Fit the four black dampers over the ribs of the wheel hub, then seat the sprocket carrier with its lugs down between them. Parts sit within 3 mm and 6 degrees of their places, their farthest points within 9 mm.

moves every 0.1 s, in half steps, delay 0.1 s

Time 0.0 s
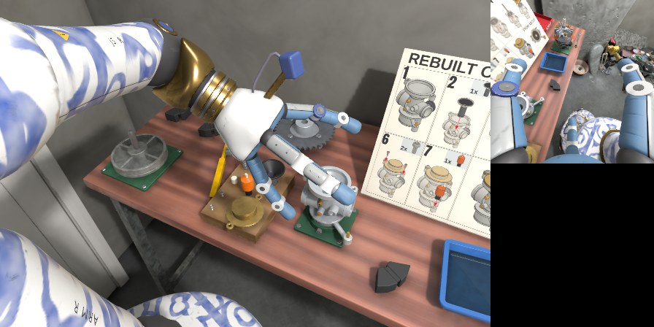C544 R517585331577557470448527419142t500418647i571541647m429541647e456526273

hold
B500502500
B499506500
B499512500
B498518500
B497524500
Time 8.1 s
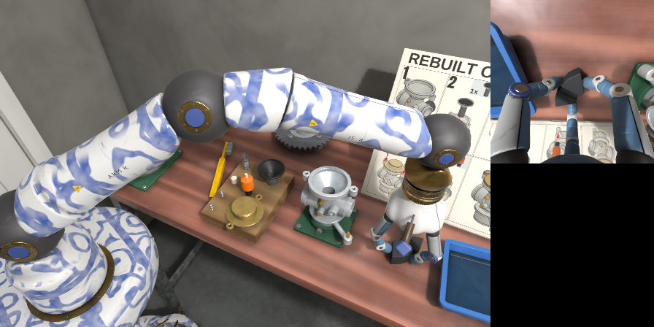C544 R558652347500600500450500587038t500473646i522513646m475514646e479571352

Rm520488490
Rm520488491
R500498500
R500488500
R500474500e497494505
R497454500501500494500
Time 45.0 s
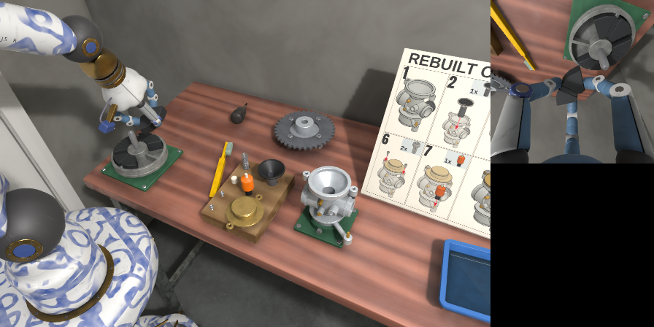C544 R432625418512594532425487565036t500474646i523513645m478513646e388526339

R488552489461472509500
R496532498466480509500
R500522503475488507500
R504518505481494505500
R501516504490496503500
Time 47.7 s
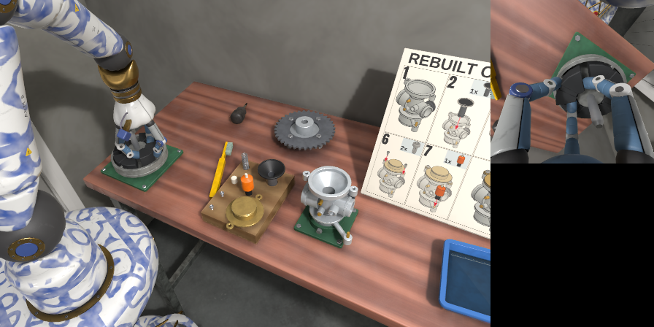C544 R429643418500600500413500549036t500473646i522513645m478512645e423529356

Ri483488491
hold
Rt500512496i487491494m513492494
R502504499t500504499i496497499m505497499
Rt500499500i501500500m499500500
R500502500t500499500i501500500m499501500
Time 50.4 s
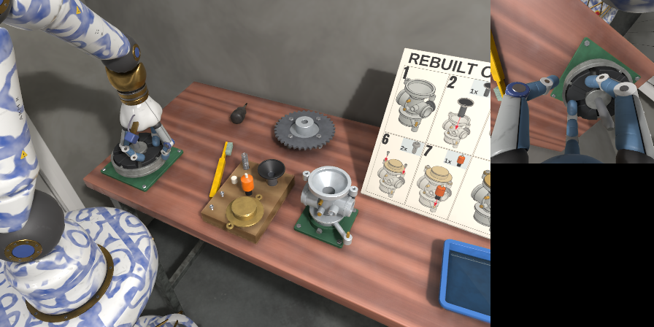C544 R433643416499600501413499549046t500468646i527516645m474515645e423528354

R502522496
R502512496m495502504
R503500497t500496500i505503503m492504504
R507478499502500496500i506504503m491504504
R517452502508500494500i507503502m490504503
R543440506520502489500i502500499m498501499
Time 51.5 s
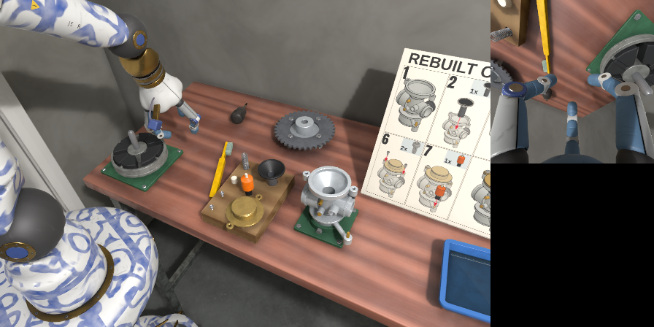C544 R459627421519594529414501552056t500464646i531518647m469518647e408525346

R617498524517506476500
R618500525512506480500
R619502527503506487500
R619504527495506494500
R621508529488506504500
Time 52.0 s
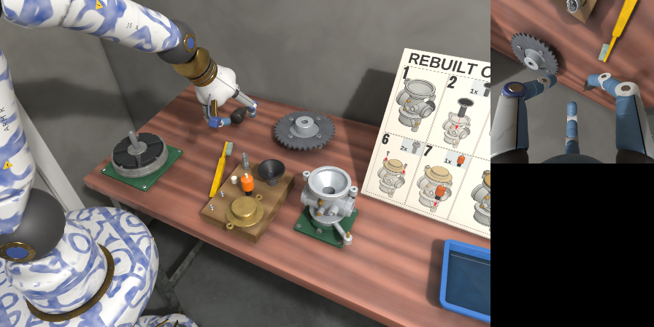C544 R488626427534586537418509556055t500464646i531518647m469518647e426528349

R618510528480504514500
R607514527473504524500
R587518525468504531500
R558518518471504531500
R534516511476502527500
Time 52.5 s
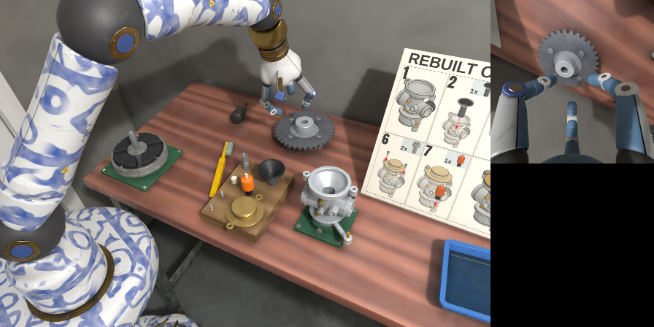C544 R518629433519597516418506557055t500464646i531518647m469518647e457547362

R518512506481502521500
R511514504487502516500
R504516502492500509500
R501516502
R500510500
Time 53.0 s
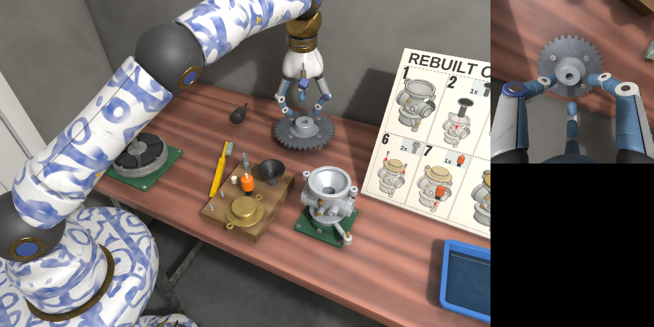C544 R522633434500600500419500558055t500464646i531518647m469518647e467565374

R500506500
hold
hold
hold
R503508497
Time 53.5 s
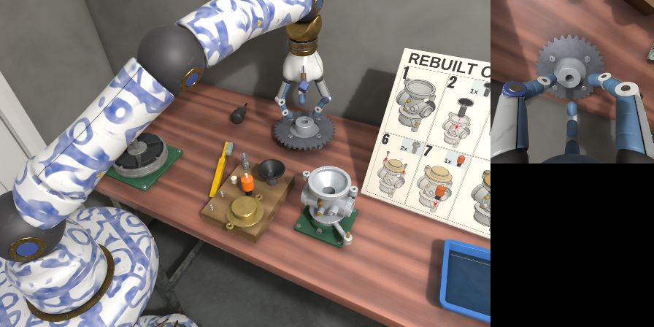C544 R522635434500600500418500558055t500464646i531518647m469518647e467565375

R506520498
R506532498
R506538498500502500500
R503536497
R502530499t500502500i497499500m502499500
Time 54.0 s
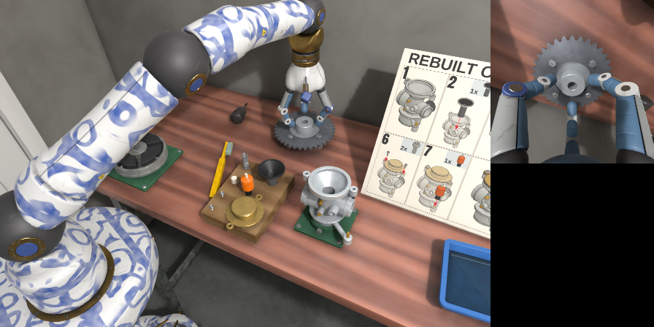C544 R524642434500600500419500559055t500464646i531518647m469518647e469568375

R500520500t500508500i493496500m507496500
R500512500t500512500i490494500m510494500
R500506500t500512500i490494500m510494500
Rt500503499i494496498m506497498
Rt500510494i483490491m515492492
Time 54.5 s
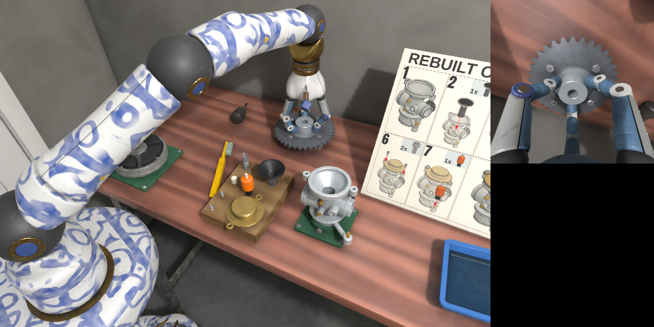C544 R524646434500600500419500559040t500473647i525515648m476514647e470569375

Rt500518490i474485484m524486485
Rt500517492i477487487m521488488
Rt500519492i475486486m523488487
Rt500519491i474485485m525488486
hold
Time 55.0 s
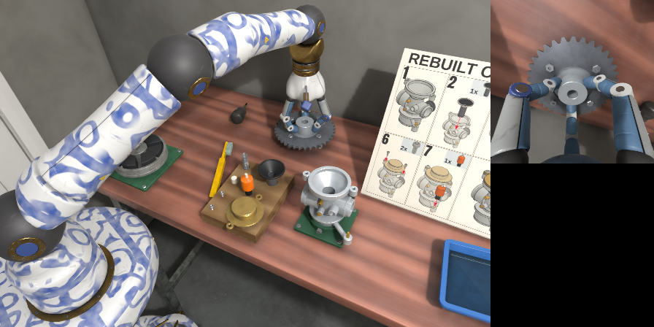C544 R524647434500600500419500559037t500474645i524514646m477512645e470569375

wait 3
R499496498
hold
hold
R498486501
R498472501t500519492i474484485m525489487
R497452500503500495500
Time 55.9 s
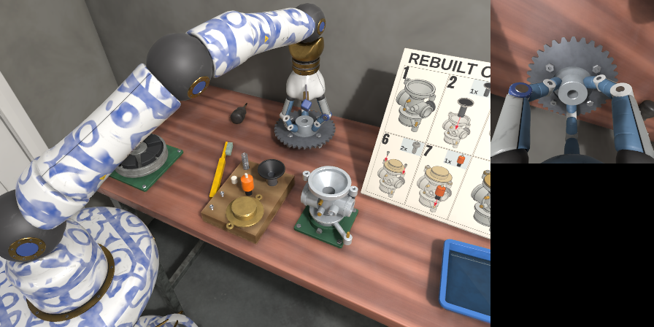C544 R524645434500600500419500559037t500474645i524514646m477512646e470569375

R496434498510500490500
R486420496520502477500e461414442
R472412491529506466500e433386420
R446406487534508465500
R422408486535510470500
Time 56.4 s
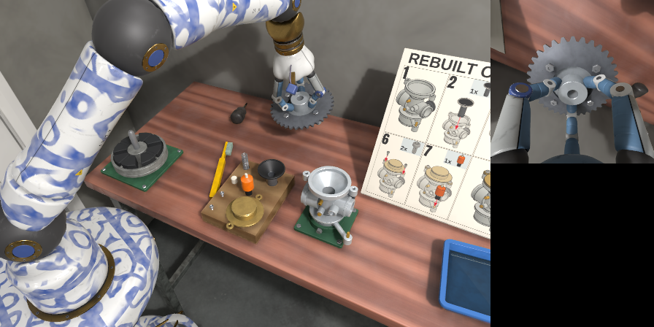C544 R518623433524595520422507562037t500474645i524513646m477512646e454544359

R402426487529510479500
R389446484525508490500
R382464485518508501500
R379478484510508510500
R376488487502508519500
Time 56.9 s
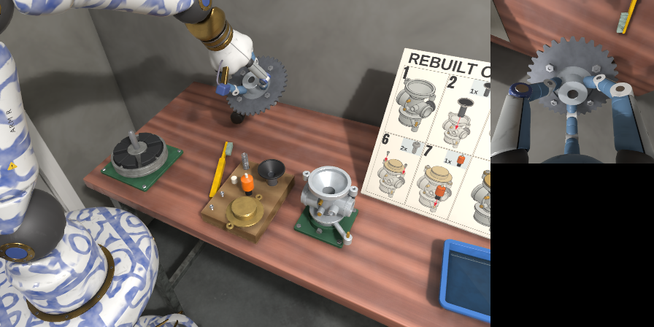C544 R488610430534587537428499570037t500474645i525513646m477512646e419527347

R378492488494508525500
R378494488487506528500
R376496490482508532500
R376498490478508530500
R377500491477508526500
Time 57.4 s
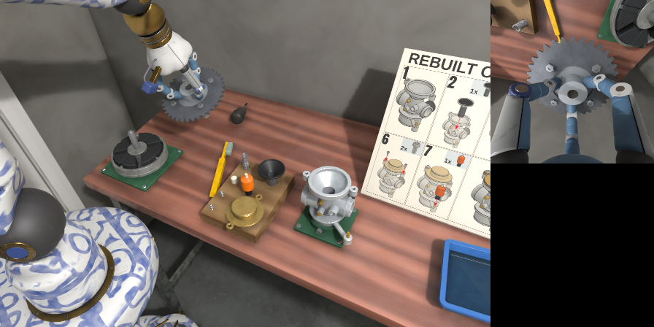C544 R454610426515596524436491576037t500474645i525513646m477512646e403525345

R380504491479510522500
R387510491479510519500
R403520491481510515500
R421528492485510510500m525490487
R445532496485508507500
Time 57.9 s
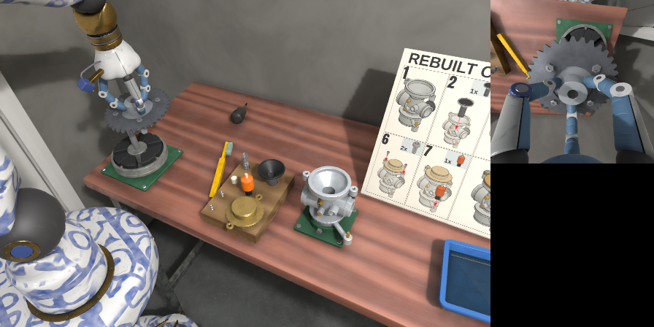C544 R425616423503600506446496584037t500474645i525513646m477512646e402525346

R468534498487504506500
R486528501
R496518501
R499508498
R500502500498502501500
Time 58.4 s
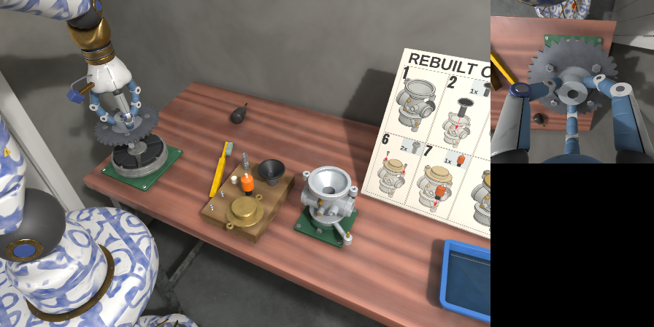C544 R421623422500600500447500585037t500474645i525513646m478513646e410526349

hold
R500498500
hold
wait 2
R501502502
R501508502
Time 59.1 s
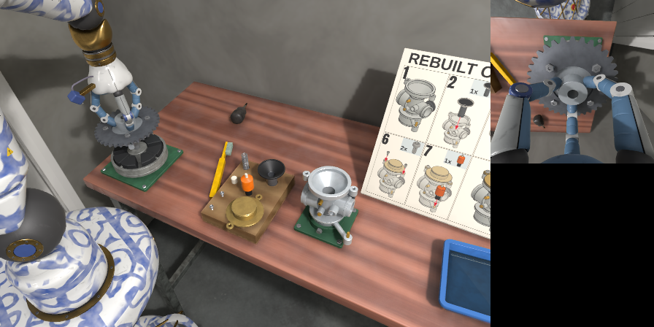C544 R421624422500600500448500585037t500474645i525513646m478513646e411526350

R502510499
R502510499
R500514500500502500500i472485485m525489487
R500516500e521502506
R499518498
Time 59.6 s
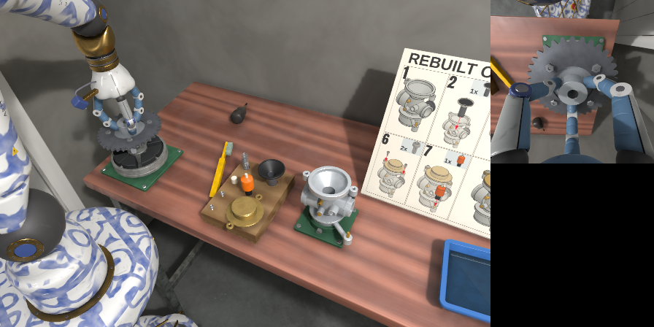C544 R421628423500600499449500586037t500474645i525514646m478513646e416527352

R499520498
R498520501
R500518500
R500516500
R500514500
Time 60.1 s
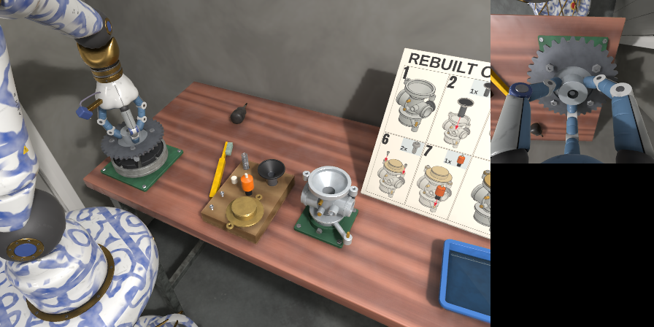C544 R421634423500600500449500586037t500474645i525514646m478513646e421528355

R500514500
R500516500
R500520500
R499524498
R499526498i473485485m524486486
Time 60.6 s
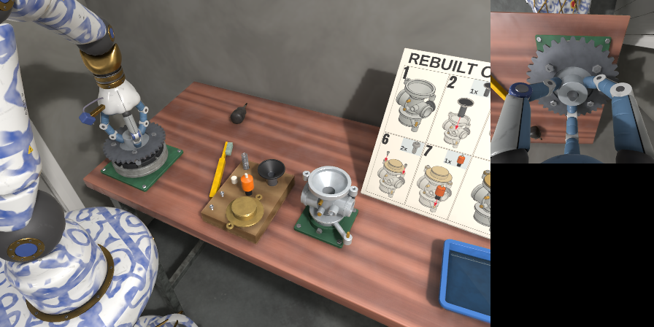C544 R421637423500600500449500586037t500474645i524513646m478513645e423528356

R499528498
R499528498
R499526498
hold
R499520498500502500500i474486487m524488488
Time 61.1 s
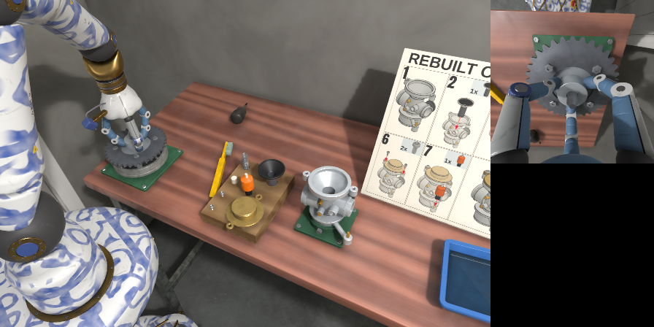C544 R421640423500600500449500586037t500473645i524513644m477511644e425529358

hold
hold
R500518497t500510496i486493495m513494495
R500512497t500501500i499500500m501500500
R500508497t500499500i500500501m499500500
R499504498t500498500i501500500m499500500
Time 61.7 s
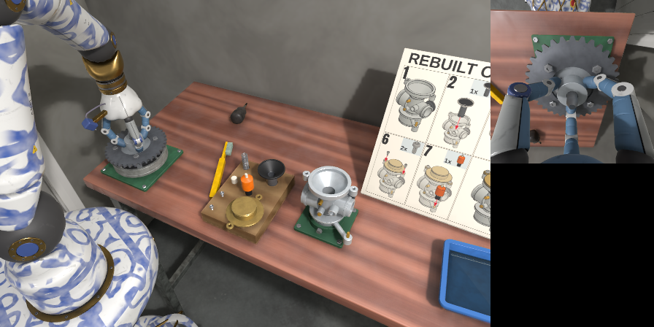C544 R421640423500600500449500586038t500472645i525513645m477511644e424529357

R499500498t500498500i501500500m499501500
R500498500t500497500i502501500m499501500
R500496500t500493501i506504501m494506501
R500494500t500493501i507505501m492507502
R500488497t500493501m494506502
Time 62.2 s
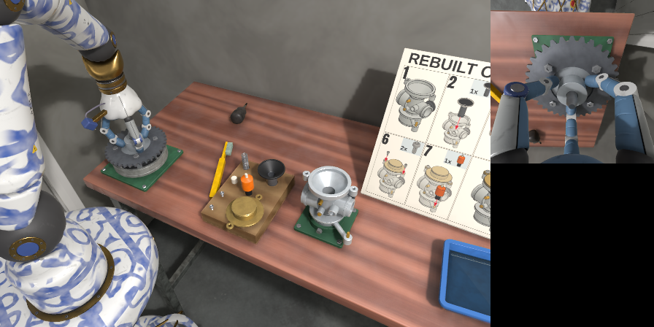C544 R421639423500600500449500586050t500467646i530516645m472515645e424529357

R500478497t500494501i505504501m494505502
R500458500i501501501m497502501
R501438502503500500500t500499500m499501500
R502420499512500498500t500501500
R499412498520500496500
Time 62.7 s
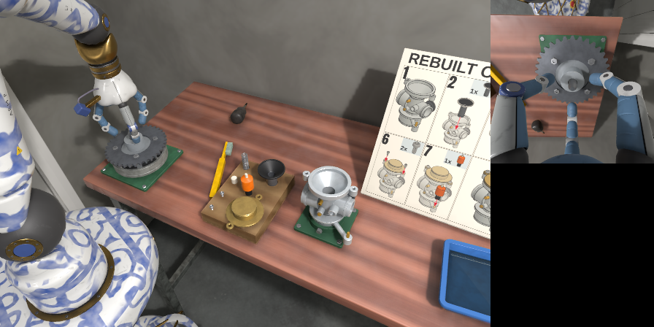C544 R421626423501600504449497586061t500461646i533519647m467519647e409525349

R496418498525500496500
R499428498525500496500
R502442499519500498500
R500454500513500497500
R500470500
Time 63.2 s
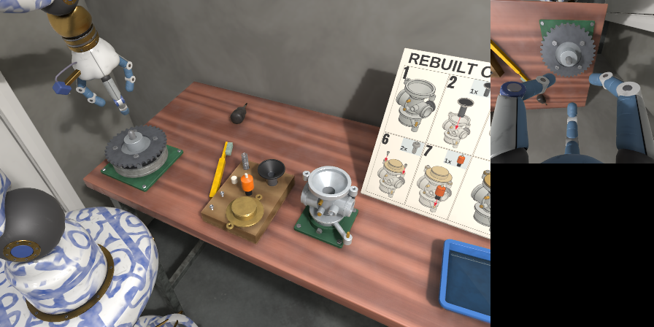C544 R421607423505597523449483584060t500462646i533519647m467519647e382528338

R500482500
hold
hold
hold
hold
